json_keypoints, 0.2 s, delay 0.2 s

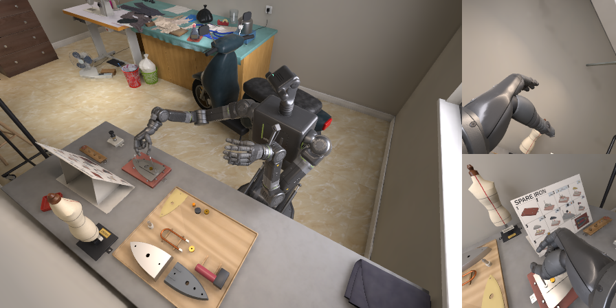R 569 -476 202, 46 57 -68, 78 -63 0, 14, tips 15 26 124, 16 67 125, 7 43 73, -10 40 66, -22 39 59. L 462 1 508, 53 -83 16, -69 -54 -49, 96, tips 15 12 123, 21 -106 124, 4 -106 125, -13 -107 122, -28 -104 102. Base. Camera 904 363 1088, -53 -42 -74, -64 76 3
{"right": {"points": [513.5, -544.7, 284.0, 555.3, -465.5, 202.3, 581.7, -486.8, 202.2], "thumb": [15.2, 26.3, 124.1], "index": [15.6, 67.4, 125.2], "middle": [6.7, 43.0, 73.5], "ring": [-9.9, 40.2, 65.8], "little": [-21.6, 39.5, 59.2]}, "left": {"points": [397.5, 100.3, 489.0, 421.7, -30.5, 479.8, 501.5, 31.7, 536.4], "thumb": [15.0, 12.0, 123.1], "index": [21.1, -105.6, 124.2], "middle": [4.0, -106.2, 125.3], "ring": [-12.6, -106.9, 121.5], "little": [-28.1, -104.4, 102.2]}, "base": [0.0, 0.0, 0.000]}

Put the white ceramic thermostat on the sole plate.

{"right": {"points": [514.2, -543.9, 283.9, 556.1, -465.0, 202.1, 582.2, -486.0, 202.0], "thumb": [15.6, 26.9, 124.1], "index": [15.5, 67.2, 125.1], "middle": [6.6, 43.4, 73.3], "ring": [-9.9, 40.1, 65.5], "little": [-21.3, 39.4, 58.5]}, "left": {"points": [398.2, 101.0, 488.7, 422.3, -29.7, 479.6, 502.2, 32.5, 536.0]}, "base": [0.0, 0.0, 0.183]}
